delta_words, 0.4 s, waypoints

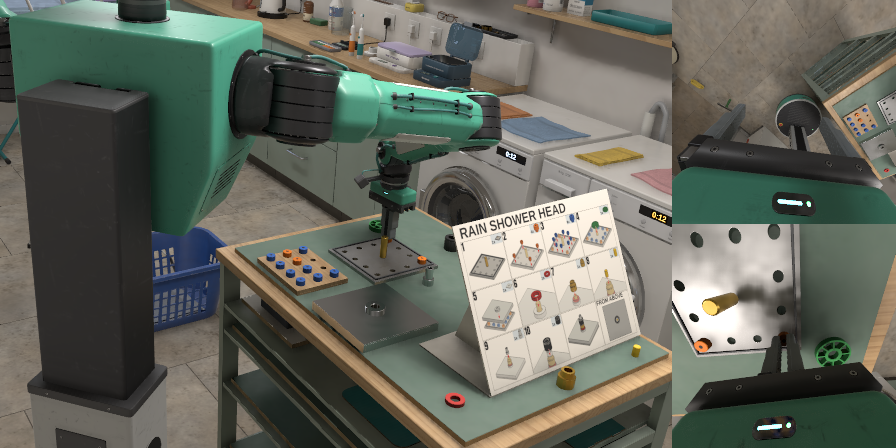R 182 793 1748, 0 100 0, -64 0 77, 9. L -409 431 1855, 0 100 0, 96 0 -27, 110. Base. Camera 837, 3 41 91, 100 -7 0

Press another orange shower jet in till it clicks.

R left 15 up 25 near 11 tipaway 0 open 1 L right 2 down 1 away 4 tipaway 0 B500500500
